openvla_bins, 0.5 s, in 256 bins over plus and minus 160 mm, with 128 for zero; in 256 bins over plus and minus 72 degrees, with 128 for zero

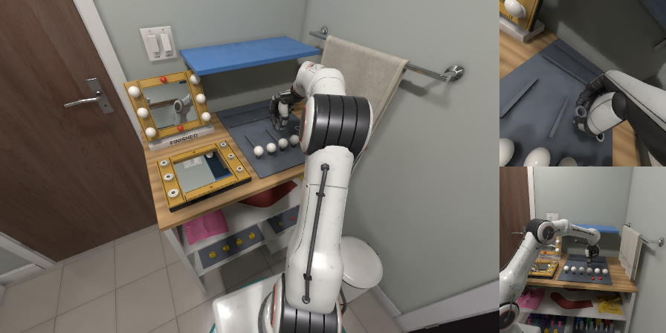R 136 -194 940, 1 71 70, -37 -65 67, 27, tips 22 43 176, 33 90 177, 9 92 178, -14 58 83, -31 59 75. Base. Head -20 45. Camera 584, 0 -71 -71

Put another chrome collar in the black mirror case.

62 156 73 127 129 128 21 128 129 128 128 127 127 128 126 127 128 130 126 128 128 127 128 128 128 128 128
